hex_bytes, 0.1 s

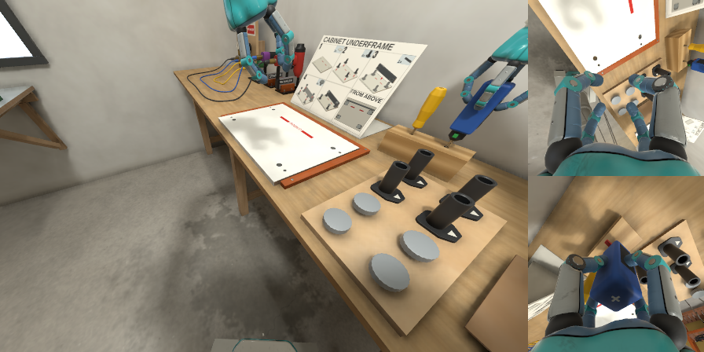R 485 139 396, 0 100 1, -83 0 -56, 34, tips 0 -23 122, 24 0 122, 0 25 122, -24 0 122. L 15 73 390, 42 91 5, 55 -30 78, 51, tips 0 32 123, 32 0 123, 0 -32 123, -32 0 123. Base. Head 2 42. Camera 324, 0 67 74, 100 0 0

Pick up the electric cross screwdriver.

800800800800800800D7E800800800800800800800800800800800800800800800800800800996800800800800800800800800800800800800800800800800800
